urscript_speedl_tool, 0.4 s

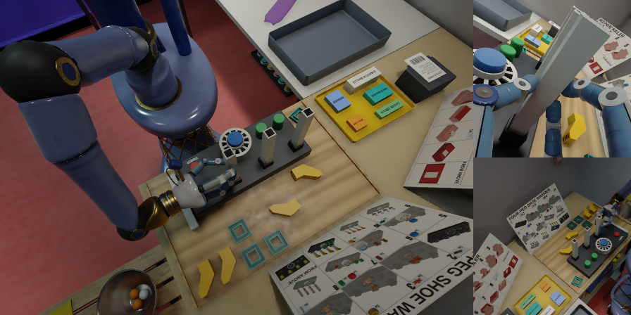R -52 556 205, 83 14 54, 55 -1 -84, 23, tips 0 -25 147, 14 10 145, -13 10 145. Base. Camera 726, -6 92 40, 100 6 0

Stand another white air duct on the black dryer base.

speedl(in_tool([-0.024, -0.002, 0.002, 0.00, 0.00, 0.00]), a=5)
rq_move(242)
set_thumb([0.000, 0.000, 0.000])
set_index([0.000, 0.000, 0.000])
set_middle([0.000, 0.000, 0.000])
set_base([0.000, 0.000, 0.000])
